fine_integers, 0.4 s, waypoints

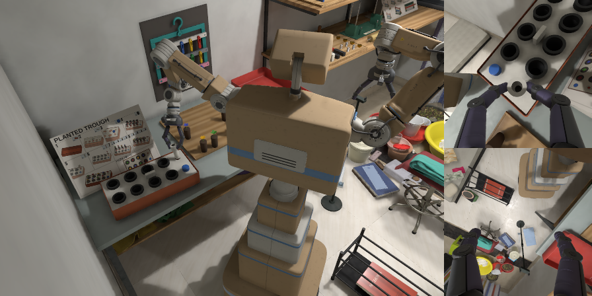R 291 -251 379, 0 0 -100, 0 100 0, 126, tips 0 -74 146, 0 74 147. L -43 529 142, -54 -21 -81, -12 98 -17, 24, tips 0 19 146, 0 -21 146. Base. Camera -948 -227 1127, 66 36 -66, 44 -90 -5
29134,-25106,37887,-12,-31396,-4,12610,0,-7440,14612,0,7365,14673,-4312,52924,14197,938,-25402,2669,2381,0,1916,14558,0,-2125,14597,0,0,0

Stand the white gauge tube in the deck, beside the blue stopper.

29195,-25118,37875,-12,-31403,-11,12610,0,-7436,14613,0,7360,14675,-4404,53969,13574,464,-25327,4192,1000,0,479,14026,0,23,13758,-18,2,-2
